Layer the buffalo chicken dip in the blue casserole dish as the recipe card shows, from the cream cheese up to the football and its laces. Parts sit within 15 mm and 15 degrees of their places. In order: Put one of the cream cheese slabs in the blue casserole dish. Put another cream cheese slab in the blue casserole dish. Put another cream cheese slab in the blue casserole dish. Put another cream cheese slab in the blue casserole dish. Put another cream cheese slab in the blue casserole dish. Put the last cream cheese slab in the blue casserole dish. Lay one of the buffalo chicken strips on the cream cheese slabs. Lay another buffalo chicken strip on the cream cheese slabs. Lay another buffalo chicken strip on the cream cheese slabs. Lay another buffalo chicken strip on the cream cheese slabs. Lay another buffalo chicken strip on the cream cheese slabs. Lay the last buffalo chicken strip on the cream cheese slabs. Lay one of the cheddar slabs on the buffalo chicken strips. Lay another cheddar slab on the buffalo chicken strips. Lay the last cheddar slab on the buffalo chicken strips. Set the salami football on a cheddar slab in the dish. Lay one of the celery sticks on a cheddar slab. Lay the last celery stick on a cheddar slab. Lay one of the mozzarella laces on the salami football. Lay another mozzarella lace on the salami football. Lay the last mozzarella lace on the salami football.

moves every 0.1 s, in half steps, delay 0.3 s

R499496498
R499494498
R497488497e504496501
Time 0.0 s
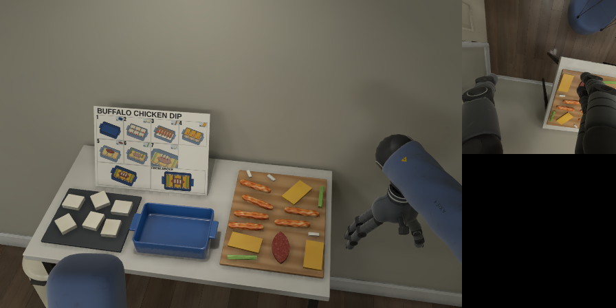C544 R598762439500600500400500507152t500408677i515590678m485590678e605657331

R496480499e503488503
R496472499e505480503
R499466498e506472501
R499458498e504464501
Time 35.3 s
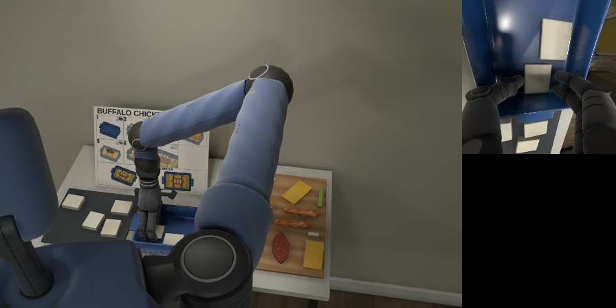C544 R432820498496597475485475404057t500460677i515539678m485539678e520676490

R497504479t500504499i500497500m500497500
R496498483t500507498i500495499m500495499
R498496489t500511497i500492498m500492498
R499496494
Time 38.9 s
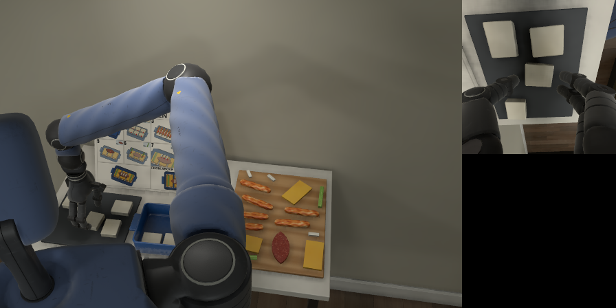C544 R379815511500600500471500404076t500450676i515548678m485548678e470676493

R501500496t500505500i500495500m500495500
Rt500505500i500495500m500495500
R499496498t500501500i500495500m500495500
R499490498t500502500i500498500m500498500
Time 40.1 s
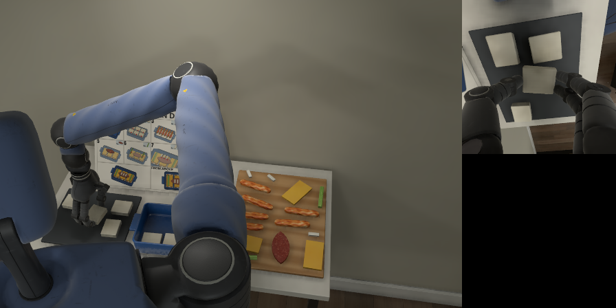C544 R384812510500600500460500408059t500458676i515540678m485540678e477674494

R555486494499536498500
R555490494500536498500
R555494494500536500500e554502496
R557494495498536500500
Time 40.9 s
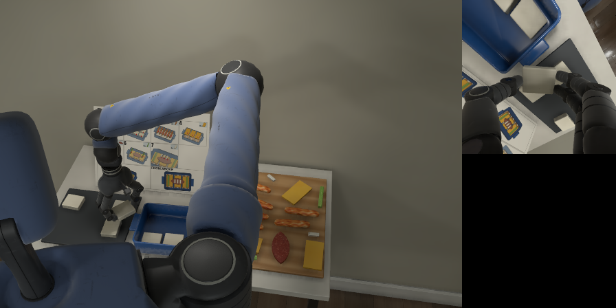C544 R409806509500600500417500444059t500458676i515540678m485540678e504674493

R557496495500538500500
R557496495500536500500e552502487
R555496494498536500500
R555496494498536500500
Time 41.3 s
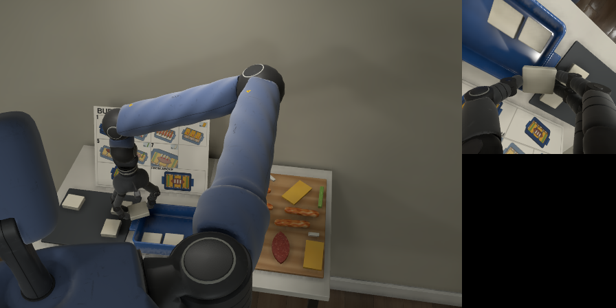C544 R421806508500600500405500469059t500458676i515540678m485540678e517676491

R553498494500536498500
R545498494500530498500
R532496495500522500500
R517498498500512500500
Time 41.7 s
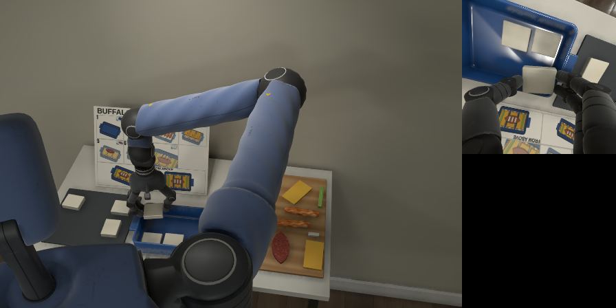C544 R434806507500600500400500497059t500458676i515540678m485540678e530677488

R505498497
hold
hold
R499508498
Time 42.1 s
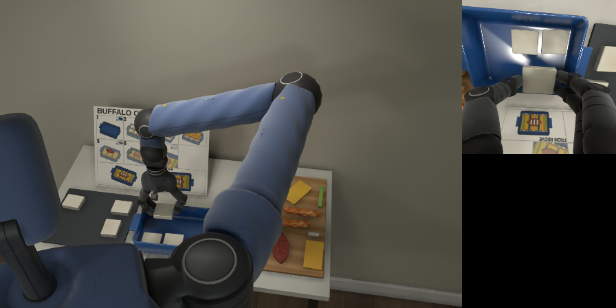C544 R442806506500600500401500515059t500458676i515540678m485540678e537678485

R499522498
R499542496e494526501
R499554496e489530502
R497550495e492532500
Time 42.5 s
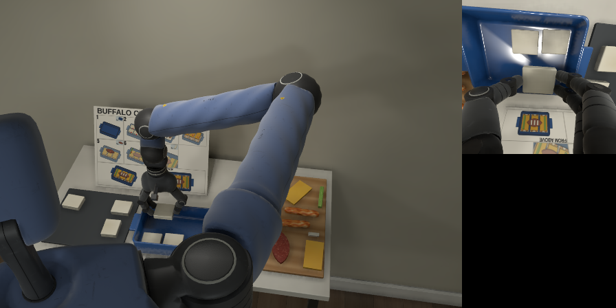C544 R442807506500600500401500515059t500458676i515540678m485540678e537678485

R499540496e496528499
R499526498e500520498
R499518496t500508499i500494499m500494499e500516498
Rt500503500i500498500m500498500e502506499
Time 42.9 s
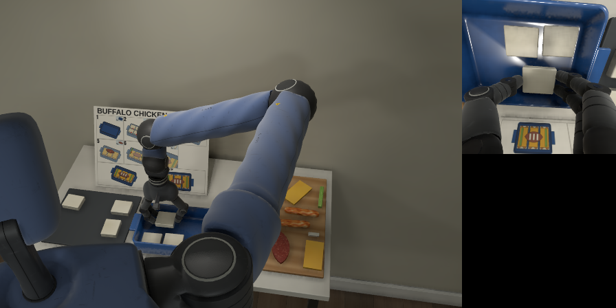C544 R442818506501600499401501515059t500458676i515540678m485540678e535684486

R500500498t500499500i500501500m500501500
Rt500498500i500502500m500502500
Rt500497500i500503500m500503500
Rt500497500i500503500m500503500
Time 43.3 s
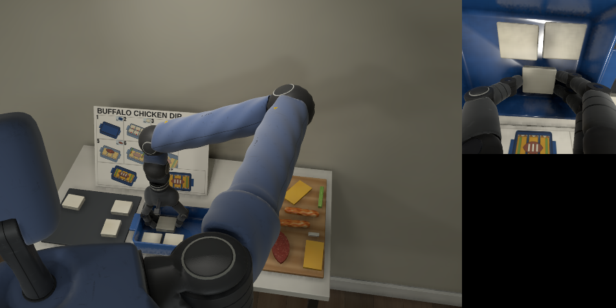C544 R442822506500600500401500515060t500458677i515540678m485540678e534687486

hold
Ri500502500m500503500
R499496498501500502500m500502500
R501492496502500517500
R505486497505500532500
R509484496506500538500
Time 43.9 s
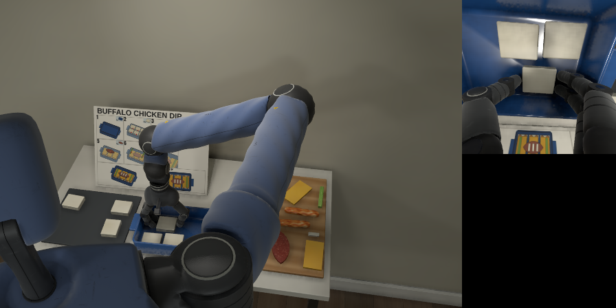C544 R442822506500600500401500515067t500454677i515544678m485543678e534687486

R505484495506500538500t500504500i500496500m500496500
R497490497505500530500t500505500i500495500m500495500e574514456
R488496499504500519500t500505500i500495500m500495500
R477498503502500511500t500499500i500495500m500495500
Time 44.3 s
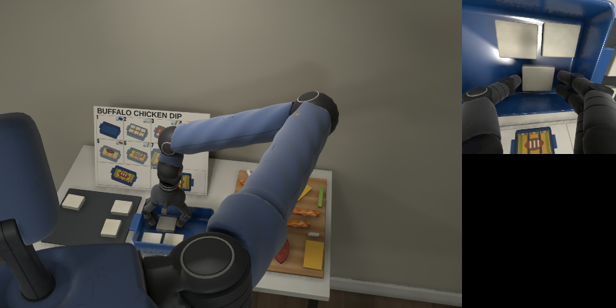C544 R442821506482598503403482514069t500454677i515545678m485545678e551689478

R471498501t500501500i500499500m500499500
R475498500t500504499i500497499m500497499
R482498498t500509499i500496499m500495499
R492496498t500512498i500493499m500493499
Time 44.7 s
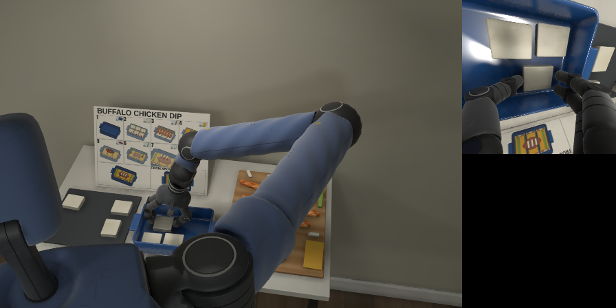C544 R440820506467594505407467514060t500458677i515540678m485540678e560691472

Rt500510498i500493499m500493499
R499496498t500508499i500493499m500493499
Rt500495502i500503501m500503501
Rt500493502
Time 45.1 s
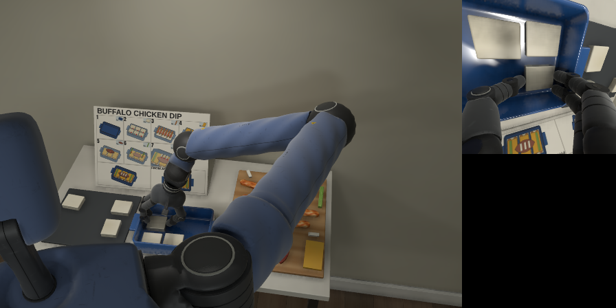C544 R436820507467594505407466514049t500464676i515536677m485535677e558692474

R499498498
hold
R501490496
R505480497
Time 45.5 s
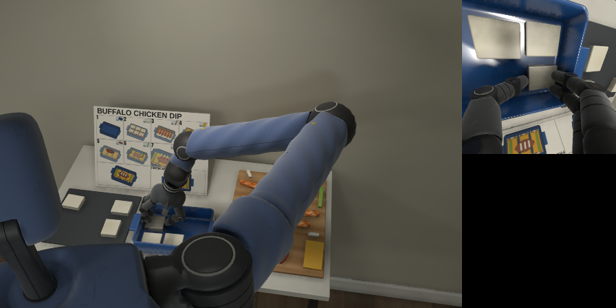C544 R436819507467594505407466514042t500468676i515532677m485532677e558692474

R505458497
R501434496e513468497
R477428495499500494500t500492500i500508500m500508500e479460518
R440444492497500485500e426466546
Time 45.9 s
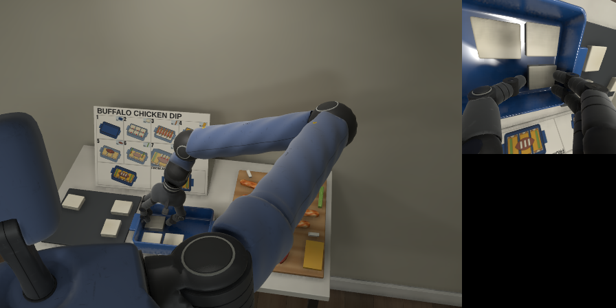C544 R437818507466594505407466514051t500463677i515536678m485536678e559691473

R412466490496500481500e383486561
R400486489495500476500e367500561
R402502488497498477500m500501500e352506556
R402506488497498477500e347498549
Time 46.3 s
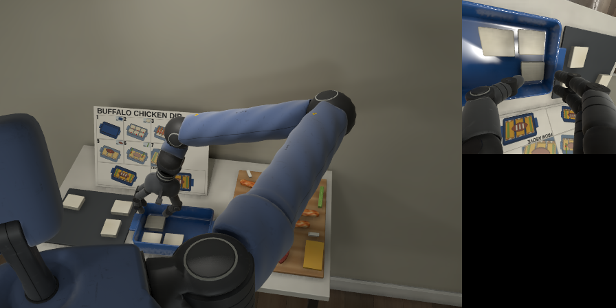C544 R432805506470595505406470514061t500458677i515541678m485541678e553684477

R405508486497500477500e343500540
R411512487499500479500e348504528
R425518489500498482500e369508517
R451520491501500488500e410512508
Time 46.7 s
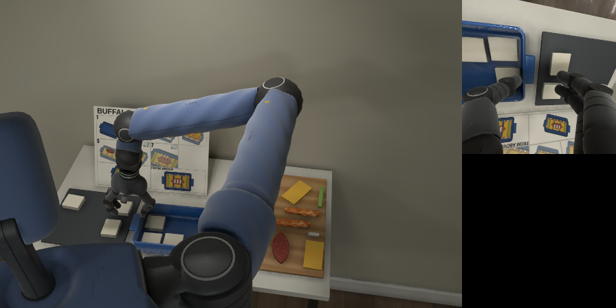C544 R411805504486599501402486514066t500455677i515543678m485543678e522683489

R477516495499500494500
hold
hold
R499498498
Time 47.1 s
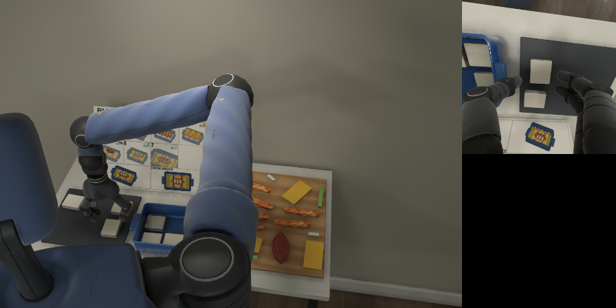C544 R396809502500600500401500514066t500455677i515543678m485543678e496684494

R497498497
hold
hold
R499508498
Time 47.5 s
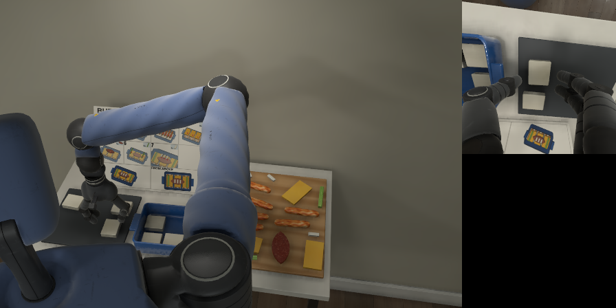C544 R395810502500600500401500514066t500455677i515543678m485543678e493685494

R499522496
R499536496
R499542496t500502500i500498500m500497500
R499536496t500505500i500495500m500495500
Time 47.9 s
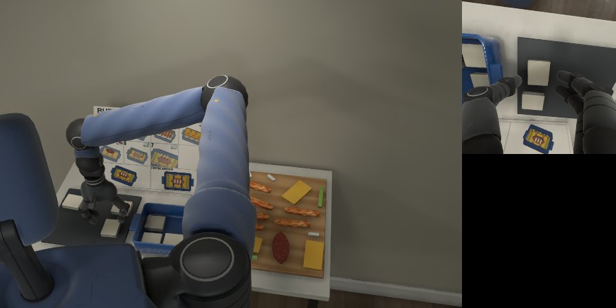C544 R395811502500600500401500514066t500455677i515543678m485543678e493686494

R499526496
R499514496t500505500i500495500m500495500
Rt500505500i500495500m500495500
Rt500505500i500495500m500495500
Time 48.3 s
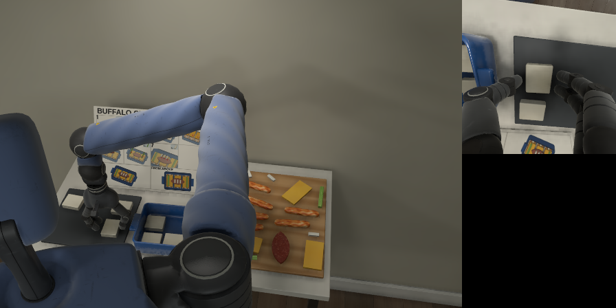C544 R395819502501600500401501514063t500457677i515542678m485542678e492691493

Rt500505500i500495500m500495500
R498490500t500501500i500499500m500499500
R499480498t500505499i500497499m500496499
R500462498502498500500t500509498i500494499m500494499e510478502
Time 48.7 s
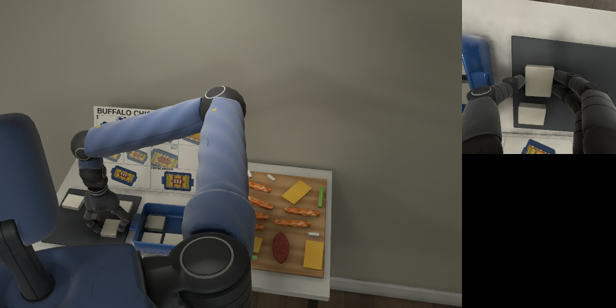C544 R395822502500600500401500514052t500462677i515537678m485536678e492693493

R505444497502496500500t500511497i500493498m500492498e516464504
R520432494500488500500e526454504
R537428492498478500500i500491498m500491498
R549444491498470500500t500510498
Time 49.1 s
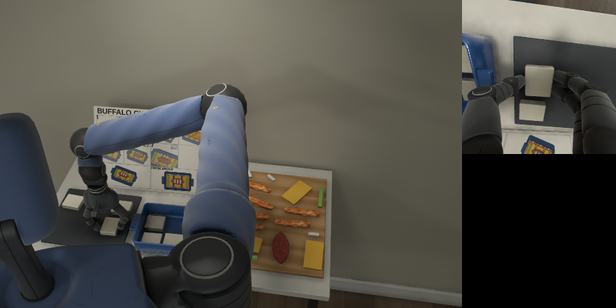C544 R395819502500600500401500514051t500462677i515536678m485536678e493690493

R553466492500466500500
R555484492500466498500
R556494490499466498500
R556498488498464500500e547486492
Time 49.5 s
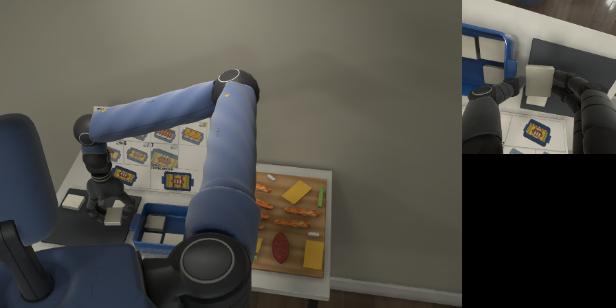C544 R401805501499600501400499501049t500464676i515535678m485535678e502680493

R556498490500464500500
R556498490500466500500
R558502489499466498500
R556500490500464498500
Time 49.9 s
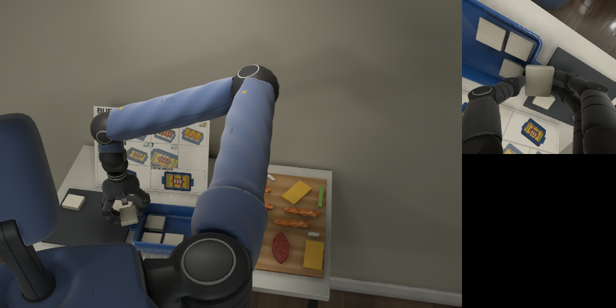C544 R415802499500600500404500471049t500464676i515535678m485535678e514676492

R556502490500466500500
R556502490498466500500
R556500490500466500500e549490485
R556500490500466500500e551486483
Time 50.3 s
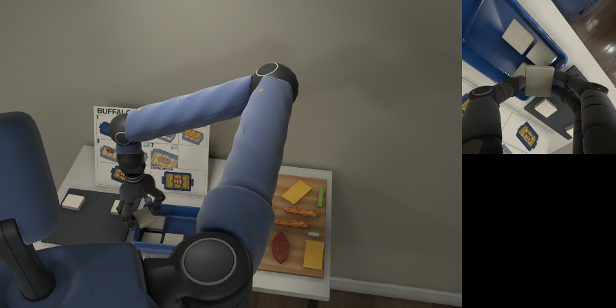C544 R428803498500600500416500446049t500464676i515535678m485535678e525674489

R556500490500464498500
R554500490500464498500
R556500490500466500500
R556500490500466500500
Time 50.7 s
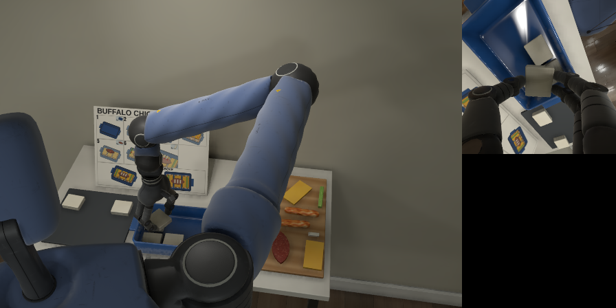C544 R441804496499600500433500426049t500464676i515535678m485535678e536671486

R558500491500466500500
R556500490500466500500e549494474
R554500490500466498500e549492474
R545500490500470498500e542496477
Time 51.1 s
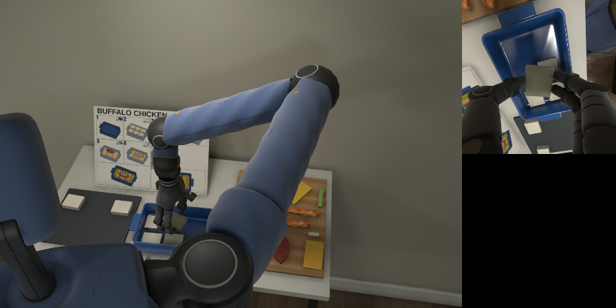C544 R453805494500600500455500410049t500464676i515535678m485535678e548670481

R535500492500478500500e536496479
R519498496500488500500
hold
hold
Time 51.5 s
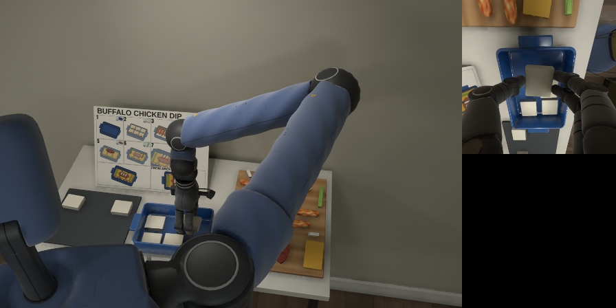C544 R465805492500600500479500402049t500464676i515535678m485535678e558669475

hold
R499508496
R499522496499498498500
R499542496
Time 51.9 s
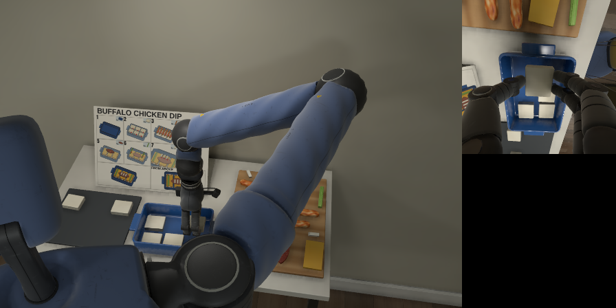C544 R468805492499600500485500401049t500464676i515535678m485535678e560668474

R497554497
R497552497502502500500
R499540498
R499526496e500516500
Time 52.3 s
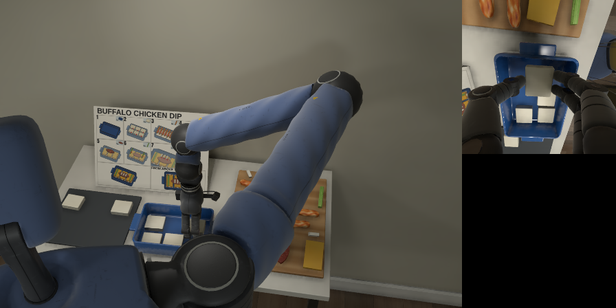C544 R468811492501600499485499401049t500464676i515535678m485535678e558671475

R499516498t500508499i500494499m500493499e496510501
R499508498t500503500i500498500m500498500e500506500
Rt500499500i500501500m500501500
Rt500498500i500502500m500502500
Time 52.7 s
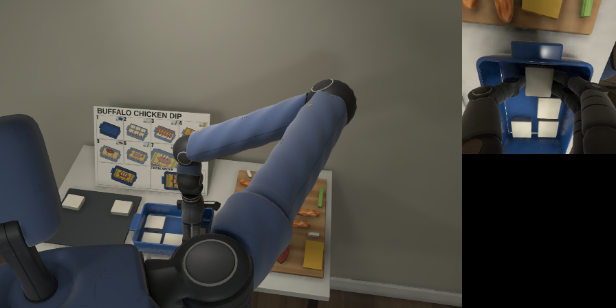C544 R468821492501600500485500401049t500464676i515535678m485535678e556677476

Rt500497500i500503500m500503500
Rt500497500i500503500m500503500
Ri500503500
hold
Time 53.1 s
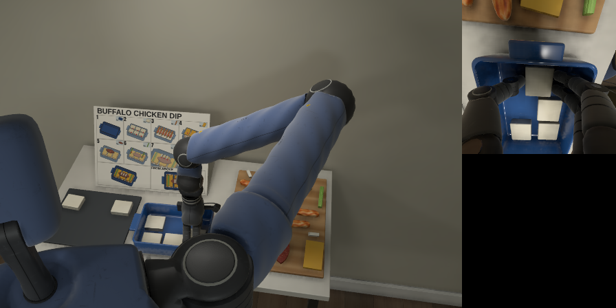C544 R468822492500600500485500401053t500462677i515537678m485537678e556678477

R499496498498500501500i500503500m500502500
R498492500483500502500
R499488504470500503500
R499486506464500506500
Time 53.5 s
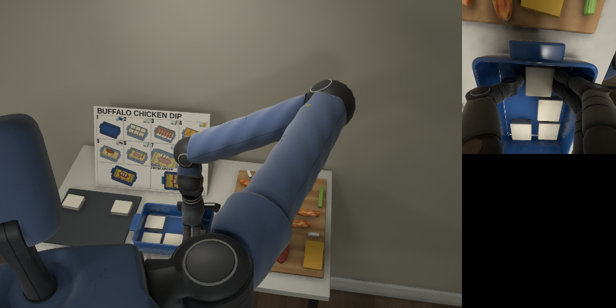C544 R468822492500600499485500401057t500459677i515539678m485539678e556678477

R499486504464500506500t500505500i500496500m500495500
R500492500470500503500i500495500
R499500496479500501500t500506500i500495500m500495500
R497504487487500501500t500504500i500495500m500495500
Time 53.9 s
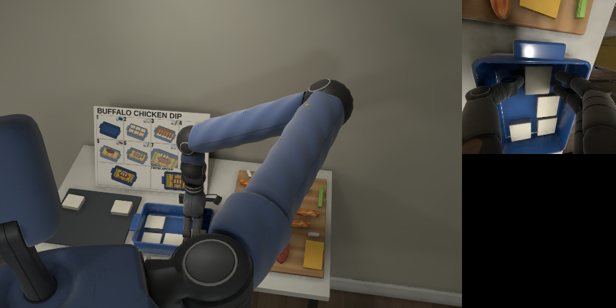C544 R468820492496597478485477404059t500459677i515541678m485540678e555678477

R497506479i500495500m500495500e493504503
R497504479i500499500m500499500
R496496483t500505499i500497499m500497499
Rt500501500i500498500m500499500
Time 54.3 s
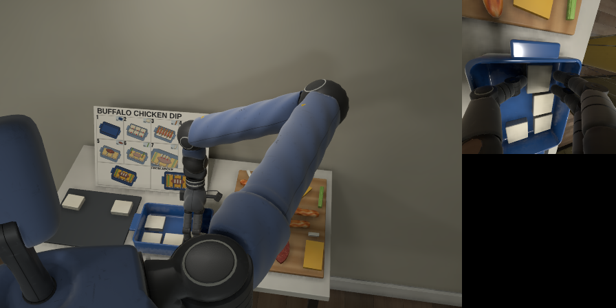C544 R467819491495595468485468407047t500466677i515536678m485535678e552679478

R499496494
hold
Rt500499500
R499496498
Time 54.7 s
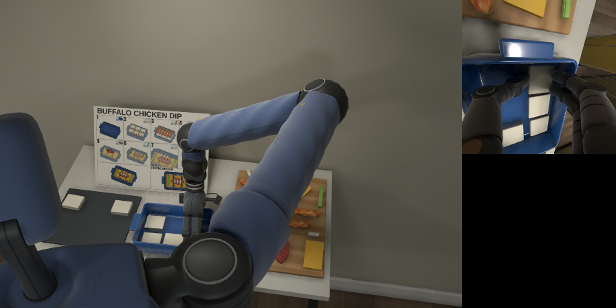C544 R467820488495594466486466407041t500469677i515532678m485531678e552678478

R498484500
R499466504
R494438507502502500500
R484420509502506500500t500496500i500504500m500504500
R459430517502518499500t500487500i500512500m500512500
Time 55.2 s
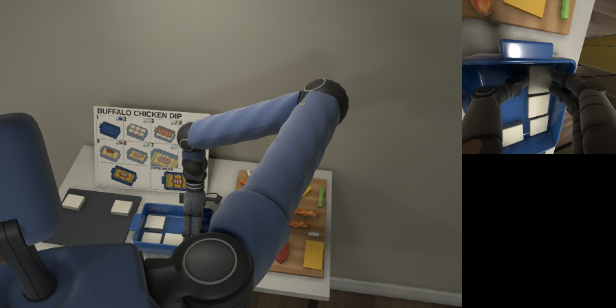C544 R467819488495594466486465407041t500468677i515531678m485531678e552678478

R433454523505528497500t500483500i500517500m500517500e474488515
R418478526507534497500e465500519
R418492528507536497500
R418498526507536497500
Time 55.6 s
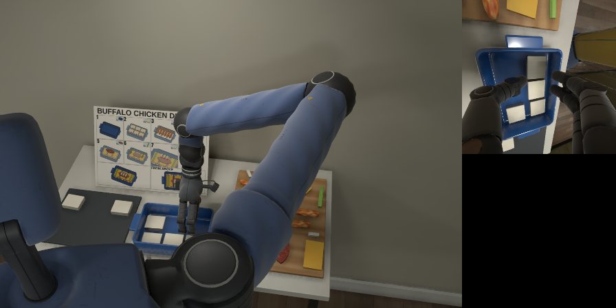C544 R463805491493594468479467408049t500464677i515535678m485535678e554672477

R418500526507534497500
R418502526507534497500
R418500526507534497500e446516522
R418500526507536496500e439512523
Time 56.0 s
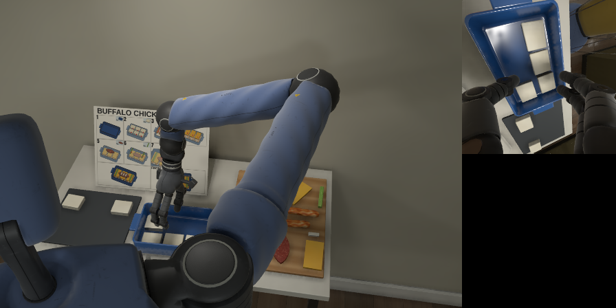C544 R445802498488596475455472415075t500450677i515548678m485548678e545673482

R418500526507536496500
R418500526507534496500
R419498529507534496500
R418500526505534495500
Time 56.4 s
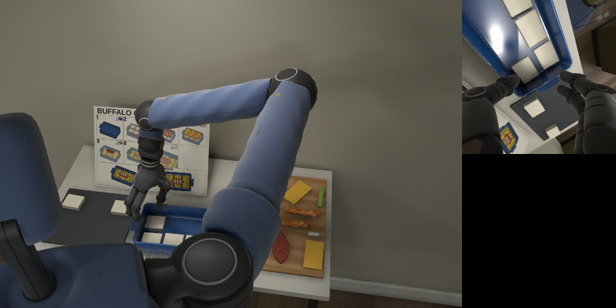C544 R427803505485597483433477429076t500450677i515548678m485548678e532676487

R416502526506536493500e414512517
R416502526506536493500
R416498526506534493500
R418500526504534493500
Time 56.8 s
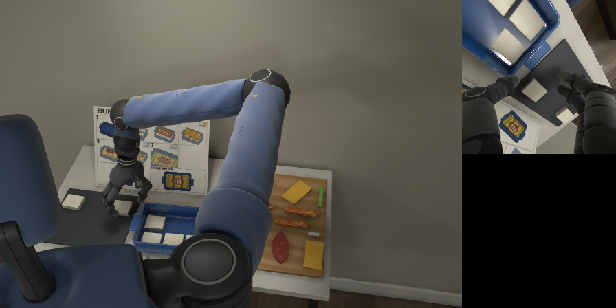C544 R409804512486599490416483449076t500450677i515548678m485548678e517680491

R418500526504534493500
R418502526504534493500
R418500528503534495500e396512498
R416500528504534493500e391510491
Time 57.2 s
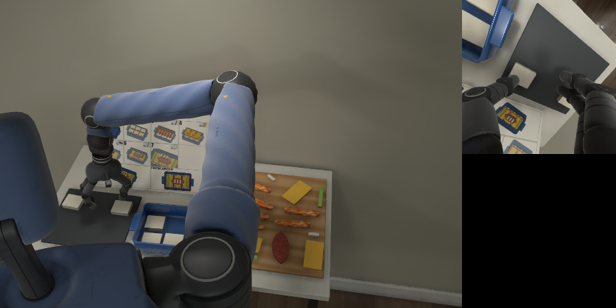C544 R393804518489599495405488470076t500450677i515548678m485548678e496682494

R418502526502536492500e384512487
R418508524502534492500e375500481
R425512524501530494500e378500478
R445512518503522497500
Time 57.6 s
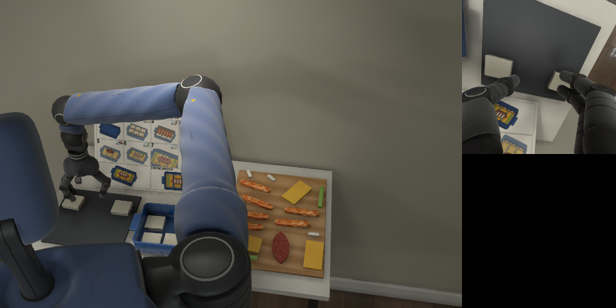C544 R373806526495600499400495499076t500450677i515548678m485548678e474685493

R471516510503514497500
R491508504
hold
R501498496
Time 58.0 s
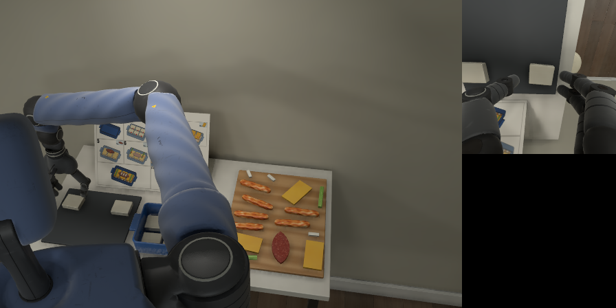C544 R357809531499600499403500522076t500450677i515548678m485548678e450685489

hold
hold
hold
R500512498
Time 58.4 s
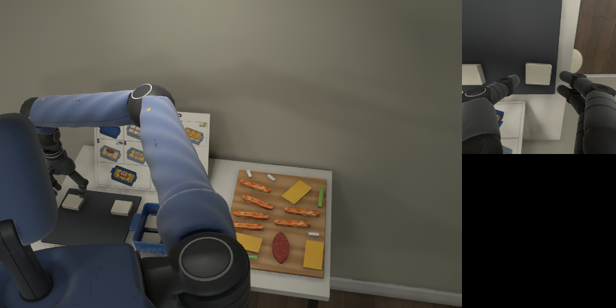C544 R356810532500600500403500525076t500450677i515548678m485548678e448686488

R502526500
R504538501
R502542500t500504500i500496500m500496500
R500536500t500505500i500495500m500495500
